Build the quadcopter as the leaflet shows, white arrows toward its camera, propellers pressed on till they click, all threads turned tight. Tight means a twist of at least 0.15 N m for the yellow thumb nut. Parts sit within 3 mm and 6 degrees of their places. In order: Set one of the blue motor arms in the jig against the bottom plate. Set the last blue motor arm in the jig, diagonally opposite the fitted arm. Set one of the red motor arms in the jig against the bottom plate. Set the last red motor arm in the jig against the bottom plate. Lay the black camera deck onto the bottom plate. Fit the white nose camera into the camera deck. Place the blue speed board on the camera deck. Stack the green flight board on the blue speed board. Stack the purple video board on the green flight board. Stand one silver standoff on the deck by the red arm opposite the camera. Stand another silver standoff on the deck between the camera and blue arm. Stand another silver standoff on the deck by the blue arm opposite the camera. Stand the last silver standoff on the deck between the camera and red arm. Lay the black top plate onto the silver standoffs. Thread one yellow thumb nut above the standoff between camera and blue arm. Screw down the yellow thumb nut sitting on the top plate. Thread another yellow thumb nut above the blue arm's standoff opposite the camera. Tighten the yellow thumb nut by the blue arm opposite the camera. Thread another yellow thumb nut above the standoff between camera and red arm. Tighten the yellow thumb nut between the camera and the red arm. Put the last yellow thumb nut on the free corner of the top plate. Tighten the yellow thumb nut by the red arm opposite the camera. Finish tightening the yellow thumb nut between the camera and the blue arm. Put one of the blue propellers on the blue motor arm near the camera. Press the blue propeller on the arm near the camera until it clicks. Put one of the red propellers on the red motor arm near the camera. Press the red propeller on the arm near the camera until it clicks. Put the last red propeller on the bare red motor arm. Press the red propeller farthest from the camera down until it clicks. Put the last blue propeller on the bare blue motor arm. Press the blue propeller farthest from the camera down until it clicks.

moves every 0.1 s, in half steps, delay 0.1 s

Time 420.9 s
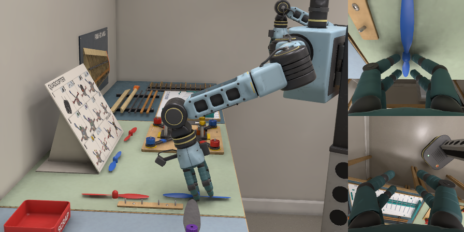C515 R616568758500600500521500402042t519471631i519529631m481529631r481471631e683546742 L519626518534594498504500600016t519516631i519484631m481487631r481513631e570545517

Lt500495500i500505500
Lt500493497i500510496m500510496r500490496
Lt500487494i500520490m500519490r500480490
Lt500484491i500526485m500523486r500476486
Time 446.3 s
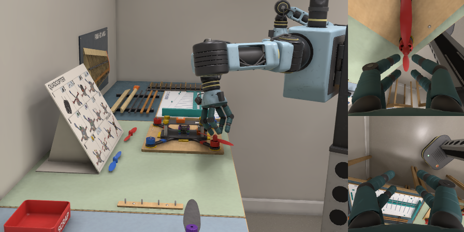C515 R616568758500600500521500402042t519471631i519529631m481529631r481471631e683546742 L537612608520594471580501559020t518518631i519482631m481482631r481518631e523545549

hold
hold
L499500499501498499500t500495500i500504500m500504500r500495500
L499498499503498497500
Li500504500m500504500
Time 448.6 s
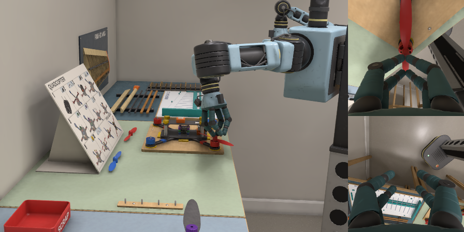C515 R616569758500600500521500402042t519471631i519529631m481529631r481471631e683546742 L536613609521594473580499560001t518507630i519490630m481492631r481507631e523545549

L502478496t501512500i500491500m500490500
L503484497t501508500i500494500
Lt501504500
Li500500501r500502500
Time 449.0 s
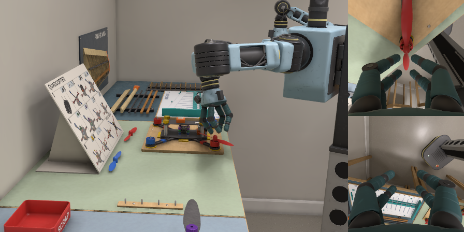C515 R616568758500600500521500402042t519471631i519529631m481529631r481471631e683546742 L536610608521594473580500560021t518519630i519481630m481482631r481517631e524545548

hold
hold
hold
L491498503500486500500t500501501i500498500m500498500r500502500
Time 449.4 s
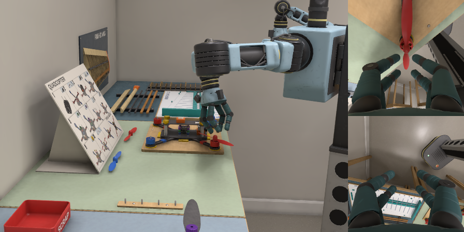C515 R616568758500600500521500402042t519471631i519529631m481529631r481471631e683546742 L536610608521594473580500560022t519519631i519481631m481481631r481519631e524545548

L476498509500470500500
L451496518500442500500
L430494528500416500500
Re500502500 L410492536501392501500e500492500
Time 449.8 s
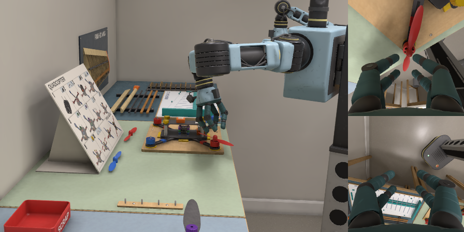C515 R616568758500600500521500402042t519471631i519529631m481529631r481471631e683546742 L530609611528594479561500580025t519520632i519479631m481479631r481520631e524545548

L400490539501380501500
L394490542500372503500
L394490542500370503500
L395490544500370503500
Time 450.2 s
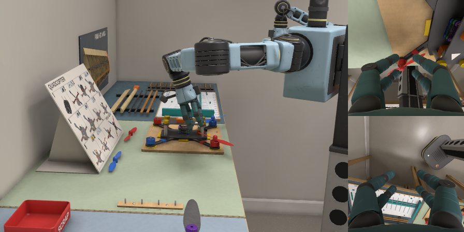C515 R616568758500600500521500402042t519471631i519529631m481529631r481471631e683546742 L513608619535594502494500600025t519520632i519479631m481479631r481521631e524544548

L395488544501370501500
L395488544501370501500
Re499502501 L394490548501370501500e491492517
L385496559500372503500e481490535
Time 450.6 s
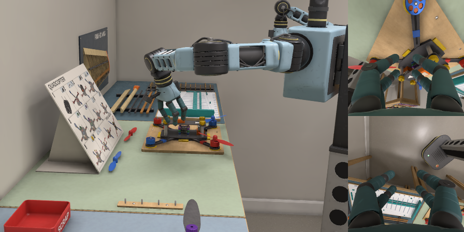C515 R616568758500600500521500402042t519471631i519529631m481529631r481471631e683546742 L495606627524594525428500569025t519520632i519479631m481479631r481521631e523544550

L376504576500382503500e468488563
L373518592500408503500
L375530607501440501500
L383540613501468501500
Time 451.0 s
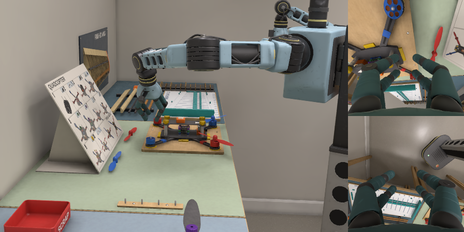C515 R616568758500600500521500402042t519471631i519529631m481529631r481471631e683546742 L474608641508594533402501520025t519520632i519479631m481479631r481521631e516543564

L398546607
L427546583
L459540553
L482528525
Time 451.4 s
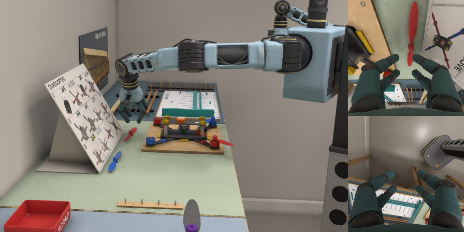C515 R616569759500600500521500402042t519471631i519529631m481529631r481471631e683547742 L460616656506594534401502514025t519520632i519479631m481479631r481521631e513549588

hold
hold
L501502499500500503500
L501500499
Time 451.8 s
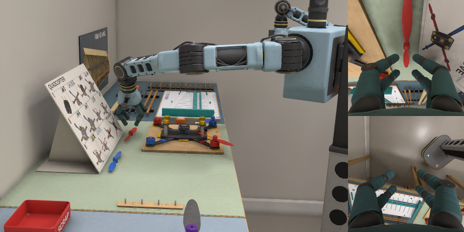C515 R616568758500600500521500402042t519471631i519529631m481529631r481471631e683547742 L459618658505594534401500514025t519520632i519479631m481479631r481521631e514551590

hold
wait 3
L500498497
hold
hold
